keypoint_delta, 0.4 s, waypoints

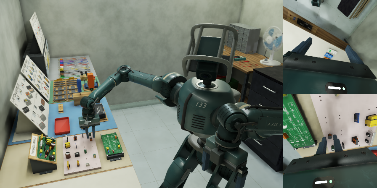R -286 831 1200, 0 100 -1, -96 0 -29, 23. L 238 549 575, 0 100 0, 56 0 -83, 110. Base. Camera 865, 0 43 90, 100 0 0

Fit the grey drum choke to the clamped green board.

R500517500500501500500501500 L500500500 B500500500
